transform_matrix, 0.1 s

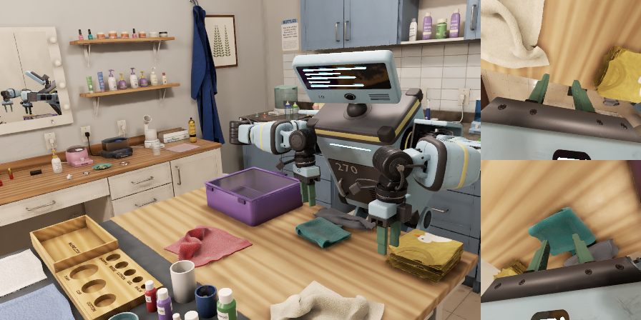R 394 -6 127, 4 12 -99, -42 -90 -13, 45. L 526 353 147, 1 0 -100, -100 1 -1, 44. Base. Camera 1304 771 619, -61 -75 -27, -76 64 -7
right matrix: 0.907 -0.419 0.040 0.394 -0.421 -0.899 0.122 -0.006 -0.016 -0.127 -0.992 0.127; gripper: 0.045
left matrix: -0.006 -1.000 0.009 0.526 -1.000 0.006 0.001 0.353 -0.001 -0.009 -1.000 0.147; gripper: 0.044
base: 0.000 0.000 0.000

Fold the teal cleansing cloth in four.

right matrix: 0.844 -0.536 0.025 0.403 -0.536 -0.841 0.075 0.010 -0.020 -0.077 -0.997 0.133
left matrix: -0.006 -1.000 0.012 0.526 -1.000 0.006 0.000 0.353 0.000 -0.012 -1.000 0.148
